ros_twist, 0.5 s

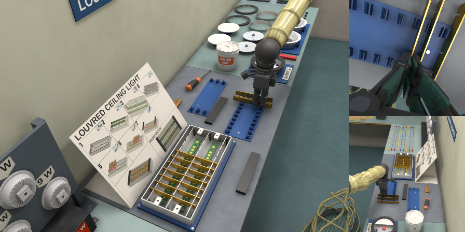R 563 -240 42, 0 0 -100, -13 -99 0, 1. Camera 515 742 812, 31 -69 -66, -94 -34 -8

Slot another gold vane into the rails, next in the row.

twist: {linear: {x: 0.034, y: 0.086, z: 0.106}, angular: {x: 0.00, y: 0.00, z: 0.00}}
gripper: {position: 0.000}
